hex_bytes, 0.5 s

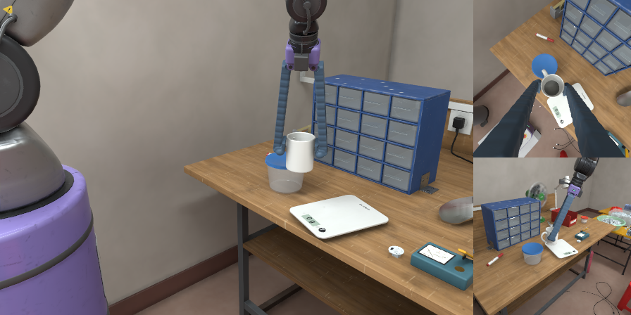R 169 385 1051, 6 94 33, 97 2 -23, 82. Camera 569, -1 37 93, 100 2 0

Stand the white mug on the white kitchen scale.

59DC1996377E80E9649E0
